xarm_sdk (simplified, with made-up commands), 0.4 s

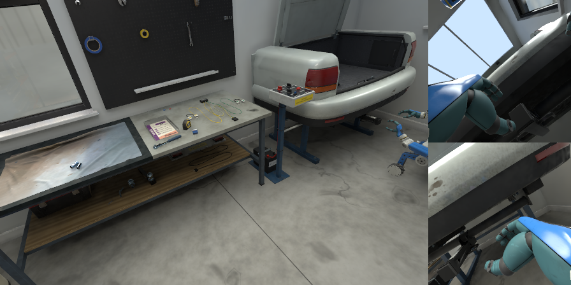R 445 -74 162, 47 85 -22, 88 -46 11, 48, tips 16 15 124, 21 78 125, 4 78 126. L 441 153 140, 100 -4 0, 0 -2 -100, 59, tips 15 -10 125, 21 -84 125, 4 -84 125. Base. Camera -403 2394 1262, 76 -38 -52, -50 -86 -10
right.set_servo_cartesian([444.5, -74.0, 162.4, 152.4, -75.8, 89.2])
right.set_gripper_position(428)
right.move_thumb(15.6, 14.7, 124.4)
right.move_index(21.5, 77.7, 124.9)
right.move_middle(3.9, 78.4, 125.6)
left.set_servo_cartesian([440.7, 153.2, 139.6, -90.2, -1.4, -92.0])
left.set_gripper_position(524)
left.move_thumb(15.2, -9.9, 124.7)
left.move_index(21.4, -84.1, 125.1)
left.move_middle(4.2, -84.0, 125.2)
base.move(0.0, 0.0, 0.0)

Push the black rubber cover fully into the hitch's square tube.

right.move_middle(3.9, 78.3, 125.7)
left.set_servo_cartesian([415.1, 152.9, 140.3, -90.3, -1.4, -92.1])
left.set_gripper_position(530)
left.move_thumb(15.3, -9.1, 124.7)
left.move_index(21.4, -84.8, 125.2)
left.move_middle(4.2, -85.1, 125.3)
base.move(-0.1, 0.0, 0.0)
